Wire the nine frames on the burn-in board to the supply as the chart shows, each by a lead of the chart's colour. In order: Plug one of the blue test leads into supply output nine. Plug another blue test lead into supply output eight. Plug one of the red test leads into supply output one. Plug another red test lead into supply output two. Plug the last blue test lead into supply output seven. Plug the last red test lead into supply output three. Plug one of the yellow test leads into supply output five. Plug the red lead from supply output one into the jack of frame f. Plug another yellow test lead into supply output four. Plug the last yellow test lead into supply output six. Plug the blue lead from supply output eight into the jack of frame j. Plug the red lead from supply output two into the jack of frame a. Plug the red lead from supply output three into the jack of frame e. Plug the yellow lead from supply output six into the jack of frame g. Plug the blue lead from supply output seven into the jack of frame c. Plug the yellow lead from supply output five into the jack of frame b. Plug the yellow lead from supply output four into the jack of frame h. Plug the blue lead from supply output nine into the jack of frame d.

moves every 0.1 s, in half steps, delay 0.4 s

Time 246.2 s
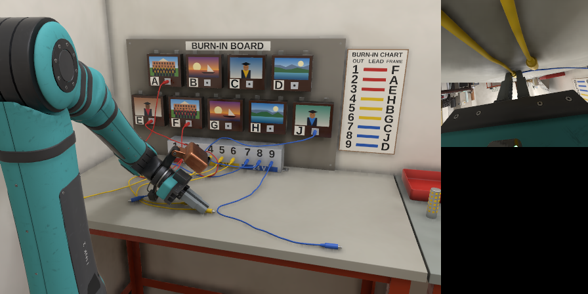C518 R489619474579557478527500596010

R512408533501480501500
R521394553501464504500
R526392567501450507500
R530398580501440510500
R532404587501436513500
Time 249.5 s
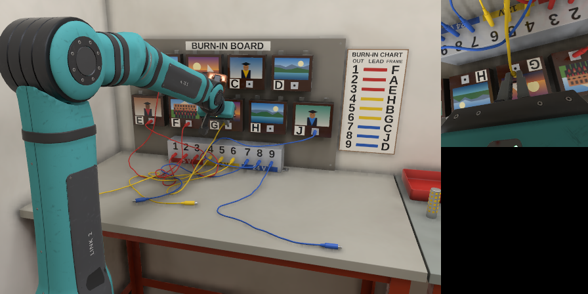C518 R503579558524557579405500530010

R501522507
R501522510
R501518510
R503512511501498499500
R503506511
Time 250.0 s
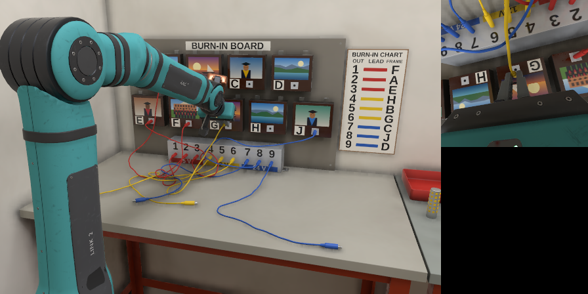C518 R503580558524557579405500530010

R504502513
R504498513500500500500
R504496516
R505496517
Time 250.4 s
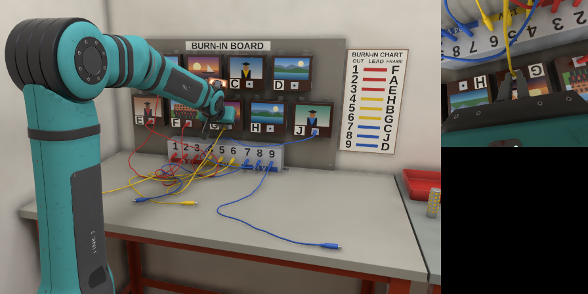C518 R503584560524557579404500530010

R505496520
R507496521
R507496521
R505496520
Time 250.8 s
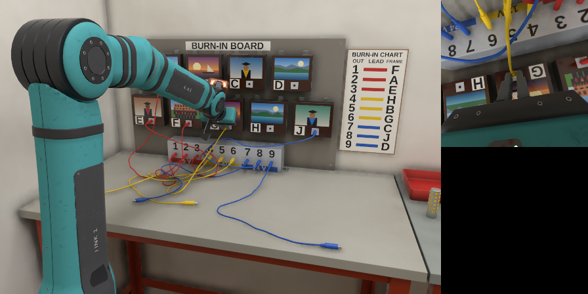C518 R504584562524557579404500529010

hold
hold
hold
R501498504
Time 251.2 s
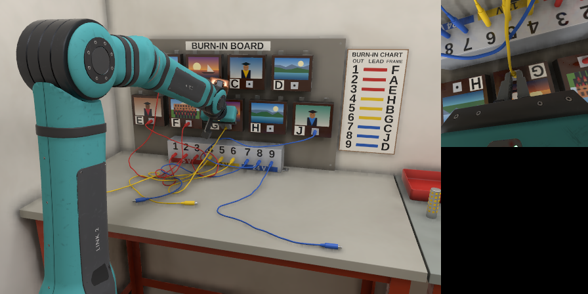C518 R505584564524558578404500529010

R499498496
R497498494
hold
hold
hold
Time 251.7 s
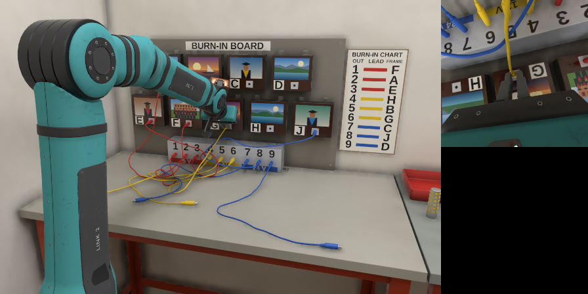C518 R505584564524558578404500529010

R499496496500500500514
hold
hold
hold
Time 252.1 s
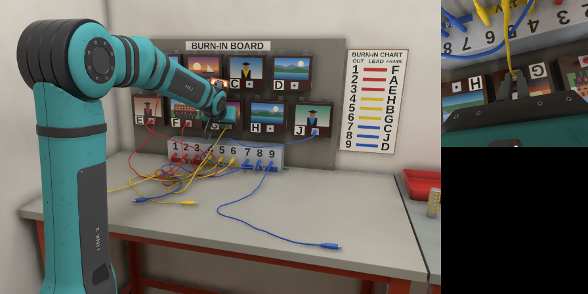C518 R505584564524556579404500529010

R499492493
R494480486
R485464470500494500500
R471444453499486501500
R457436442497472500500
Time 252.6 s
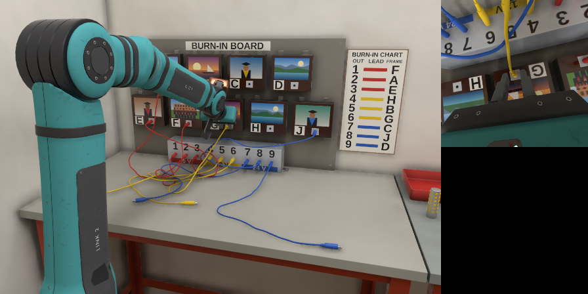C518 R505584564524556579404500529024

R444440437496458501500
R437452439494448500500
R430464440493440501500
R424472440492436500500
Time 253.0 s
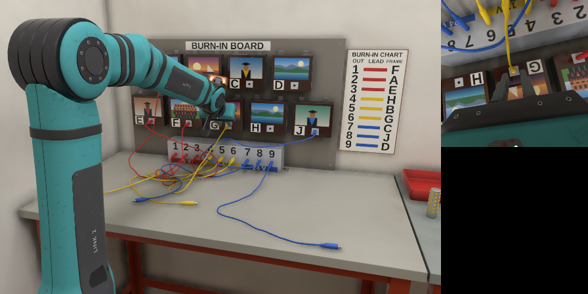C518 R503580561522557579404500527024

R423480438492434500500
R421488434492434500500
R424496431490434498500
R427502429490434498500
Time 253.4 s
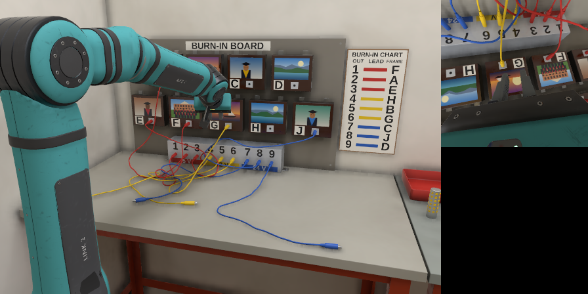C518 R494572551503559580400501503024

R430506426492434497500
R433510423492434497500
R436512420492434497500
R437516419493432496500
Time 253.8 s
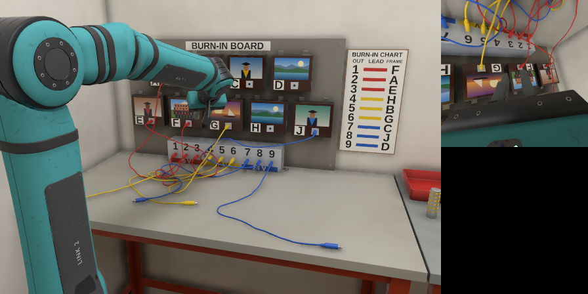C518 R482570541476563574405501468024

R439520417494432497500
R440524419496432499500
R440528419497434500500
R441532420497434500500
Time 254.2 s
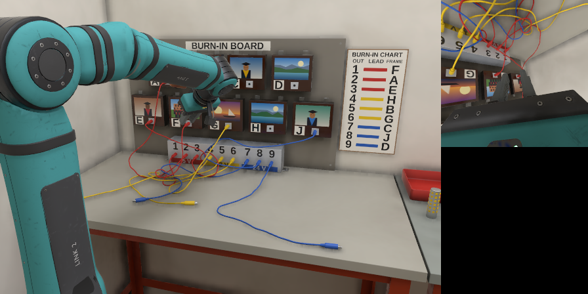C518 R471571530454567559422501438024

R443538422497434500500
R446544424497434500500
R448550427497434500500
R450558432497432500500
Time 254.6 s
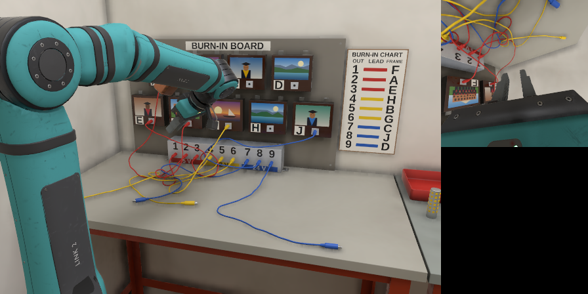C518 R461575518438568538449501414024

R451564436497432500500
R454572442497434500500
R455580446499436499500
R461584454497446497500
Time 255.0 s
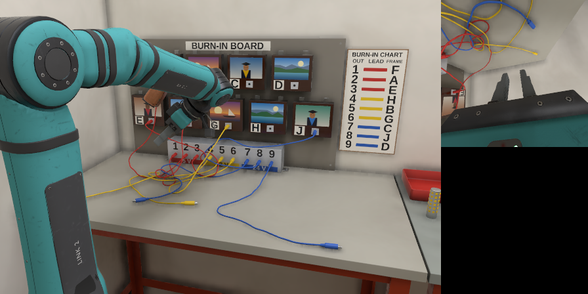C518 R453581506429569514482501402024

R468582464500462497500
R479568476499478499500
R487550484
R493532490
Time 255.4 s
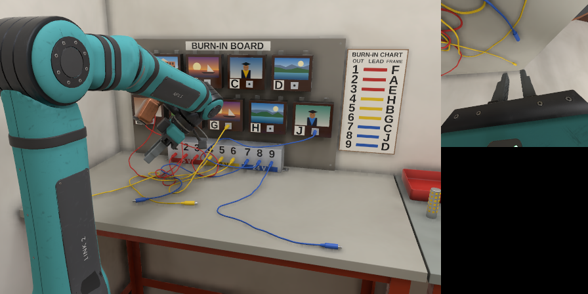C518 R445592497429569488518501402024

R496518496
R499508499
hold
hold
